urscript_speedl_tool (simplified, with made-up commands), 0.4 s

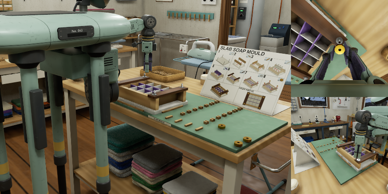R 15 368 1649, 0 100 0, 12 0 99, 27. Base. Camera 1354, 0 31 95, 100 -1 0

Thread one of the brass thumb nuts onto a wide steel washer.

speedl(in_tool([0.024, -0.001, 0.004, 0.00, 0.00, 0.00]), a=5)
rq_move(218)
set_base([0.000, 0.000, 0.000])
